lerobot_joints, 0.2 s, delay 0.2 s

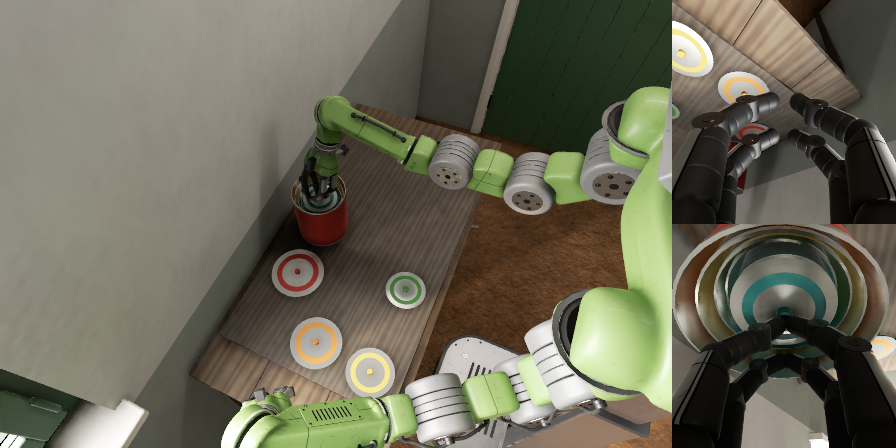R joints 0 45 30 29 61 -119 -117, 709 -105 187, 12 36 -93, -95 32 0, 0, tips 18 -6 146, 18 10 147, -18 5 146, -18 -5 145. L joints 38 6 81 30 141 151 -48, 521 420 244, 25 -28 -93, 75 67 0, 8, tips 18 12 146, 18 -12 147, -18 -11 146, -18 11 146. Torso joints 772. Base. Camera 281 491 1167, 29 -46 -84, -90 -44 -6
{"right_j1.pos": -0.2, "right_j2.pos": 45.2, "right_j3.pos": 30.1, "right_j4.pos": 29.0, "right_j5.pos": 61.2, "right_j6.pos": -118.9, "right_j7.pos": -117.1, "right_grip.pos": 0, "right_thumb_x.pos": 18.3, "right_thumb_y.pos": -5.5, "right_thumb_z.pos": 146.2, "right_index_x.pos": 18.4, "right_index_y.pos": 9.7, "right_index_z.pos": 147.3, "right_middle_x.pos": -18.4, "right_middle_y.pos": 4.6, "right_middle_z.pos": 145.6, "right_ring_x.pos": -18.4, "right_ring_y.pos": -4.9, "right_ring_z.pos": 145.4, "left_j1.pos": 38.0, "left_j2.pos": 6.3, "left_j3.pos": 81.3, "left_j4.pos": 30.1, "left_j5.pos": 141.3, "left_j6.pos": 151.3, "left_j7.pos": -48.4, "left_grip.pos": 6, "left_thumb_x.pos": 18.4, "left_thumb_y.pos": 12.1, "left_thumb_z.pos": 146.4, "left_index_x.pos": 18.4, "left_index_y.pos": -11.8, "left_index_z.pos": 146.8, "left_middle_x.pos": -18.4, "left_middle_y.pos": -11.5, "left_middle_z.pos": 146.3, "left_ring_x.pos": -18.4, "left_ring_y.pos": 11.2, "left_ring_z.pos": 146.1, "t1.pos": 772.4, "forward.pos": 0.0, "left.pos": 0.0, "turn_left.pos": 0.0}

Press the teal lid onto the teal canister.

{"right_j1.pos": -0.3, "right_j2.pos": 44.7, "right_j3.pos": 25.8, "right_j4.pos": 30.1, "right_j5.pos": 58.0, "right_j6.pos": -113.4, "right_j7.pos": -121.3, "right_grip.pos": 0, "right_thumb_x.pos": 18.9, "right_thumb_y.pos": 19.5, "right_thumb_z.pos": 130.4, "right_index_x.pos": 18.4, "right_index_y.pos": -28.1, "right_index_z.pos": 122.0, "right_middle_x.pos": -18.4, "right_middle_y.pos": -28.2, "right_middle_z.pos": 122.8, "right_ring_x.pos": -18.4, "right_ring_y.pos": 27.8, "right_ring_z.pos": 122.7, "left_j1.pos": 38.0, "left_j2.pos": 6.2, "left_j3.pos": 81.3, "left_j4.pos": 30.1, "left_j5.pos": 141.3, "left_j6.pos": 151.3, "left_j7.pos": -48.4, "left_grip.pos": 7, "left_thumb_x.pos": 18.4, "left_thumb_y.pos": 11.8, "left_thumb_z.pos": 146.5, "left_index_x.pos": 18.4, "left_index_y.pos": -12.3, "left_index_z.pos": 146.5, "left_middle_x.pos": -18.4, "left_middle_y.pos": -11.8, "left_middle_z.pos": 146.4, "left_ring_x.pos": -18.4, "left_ring_y.pos": 11.5, "left_ring_z.pos": 146.2, "t1.pos": 772.5, "forward.pos": -0.1, "left.pos": 0.2, "turn_left.pos": 0.0}
